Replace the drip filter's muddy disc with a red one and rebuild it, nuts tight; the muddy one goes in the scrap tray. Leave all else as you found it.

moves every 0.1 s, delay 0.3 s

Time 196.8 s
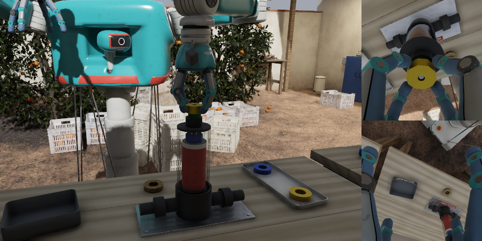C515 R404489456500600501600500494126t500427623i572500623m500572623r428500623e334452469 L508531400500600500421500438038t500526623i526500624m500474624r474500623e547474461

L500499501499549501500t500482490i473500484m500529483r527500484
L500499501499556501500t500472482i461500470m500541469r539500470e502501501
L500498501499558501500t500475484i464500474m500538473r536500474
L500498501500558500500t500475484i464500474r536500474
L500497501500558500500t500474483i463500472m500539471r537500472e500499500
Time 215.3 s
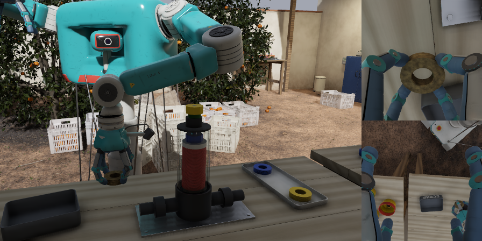C515 R378489473500600501590500457126t500427623i572500623m500572623r428500623e318452511 L457577410500600500581500441046t500531622i530500622m500472622r471500622e524503430

L490497494
hold
hold
hold
hold
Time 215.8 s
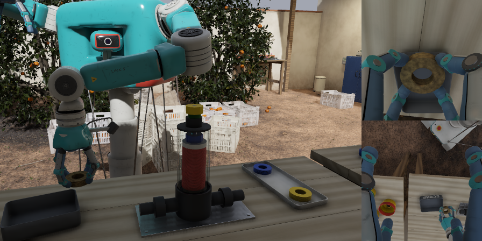C515 R378489473500600501590500457126t500427623i572500623m500572623r428500623e318452511 L442572399500600500593500463046t500531622i530500622m500472622r471500622e507504427

L492500497
L482502492
L474506489
L473511488
L479519491
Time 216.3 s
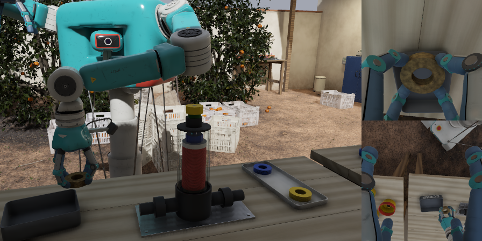C515 R378489473500600501590500457126t500427623i572500623m500572623r428500623e318452511 L440573399500600500593500463046t500531622i530500622m500472622r471500622e505504427

L488525495
L495527498e486516506
L499524500
L500517501
L500510501
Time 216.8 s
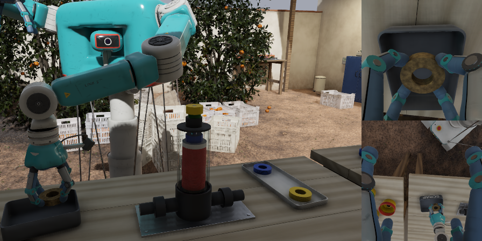C515 R378489473500600501590500457126t500427623i572500623m500572623r428500623e318452511 L429580393500600500593500463046t500531622i530500622m500472622r471500622e488509429

L501507501
L501506501
L500503500
L500501501
Li457501471r542501472
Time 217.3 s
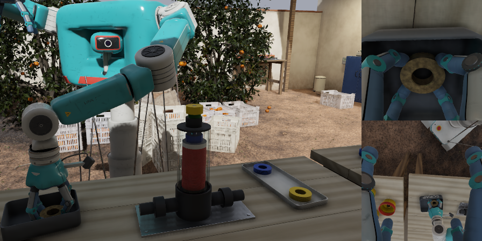C515 R378489473500600501590500457126t500427623i572500623m500572623r428500623e318453512 L428591393500600500593500463046t500531622i530500622m500472622r471500622e485514431

hold
Lt500479491i465501481m500533482r535501481
Lt500493498i486500496m500512496r513500496
Lt500501500i501500500m500499500r499500500
L500500501t500502500i502500500m500498500r498500500
